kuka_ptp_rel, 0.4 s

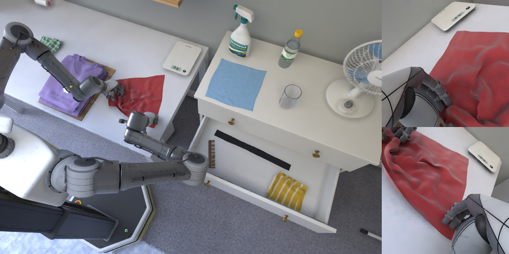R joints 42 58 -79 136 25 -78 83, 476 -172 219, -24 -3 -97, 96 16 -24, 72, tips 11 7 134, 25 95 135, 6 95 135, -11 96 131. L joints 85 42 -119 122 30 -63 123, 570 77 230, -14 1 -99, -99 3 14, 30, tips 15 -27 134, 25 -74 135, 6 -74 135, -11 -75 131. Torso joints 695. Base. Camera 145 -650 1413, 33 21 -92, 43 -90 -5

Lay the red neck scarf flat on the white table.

R: GRIP(73.3)
L: PTP_REL {A1 0.13, A2 -0.04, A3 0.11, A4 -0.11, A5 0.26, A6 0.08, A7 -0.15}
L: GRIP(30.1)
